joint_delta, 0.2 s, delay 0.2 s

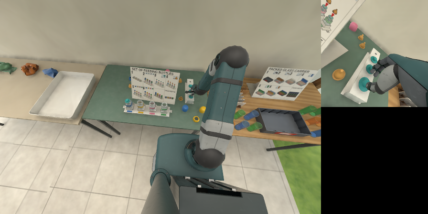R joints 8 49 115 -22 0, 584 -56 108, 0 0 -100, 99 -13 0, 27, tips 15 26 124, 24 68 125, 7 68 125. Torso joints 791. Base. Camera 4 179 903, 46 4 -88, 9 -100 0

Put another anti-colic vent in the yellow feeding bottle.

R500511504487500501t500500500 B500500500
